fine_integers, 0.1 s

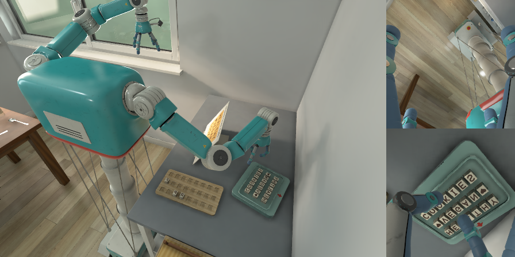R 263 -681 169, -1 0 -100, -26 -97 0, 27, tips 0 -20 123, 96 0 109, 0 21 123, -92 0 112. L 419 -16 540, 0 0 -100, 0 -100 0, 126, tips 0 73 123, 73 0 123, 0 -73 123, -73 0 123. Base. Camera -476 -656 894, 70 30 -65, 39 -92 0
26268,-68118,16865,31130,-4154,-233,2746,0,-2021,12341,9604,0,10867,0,2065,12331,-9219,0,11205,41857,-1645,53988,31392,8,31,12610,0,7270,12313,7279,0,12309,0,-7278,12309,-7279,0,12308,0,0,0

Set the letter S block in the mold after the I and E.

done
